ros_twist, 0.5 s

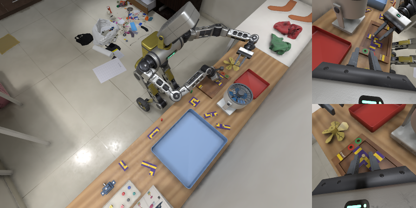R 453 230 60, 44 63 -64, 82 -57 0, 28. L 497 382 122, 15 -80 -58, -98 -18 -1, 28. Base. Camera 567 -647 1090, -28 30 -91, 72 69 1

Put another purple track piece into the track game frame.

right_twist: {linear: {x: -0.016, y: -0.167, z: 0.140}, angular: {x: 0.02, y: -0.01, z: -0.31}}
right_gripper: {position: 0.029}
left_twist: {linear: {x: -0.029, y: -0.175, z: 0.010}, angular: {x: 0.01, y: 0.00, z: 0.06}}
left_gripper: {position: 0.029}
cmd_vel: {linear: {x: 0.000, y: 0.000}, angular: {z: 0.000}}
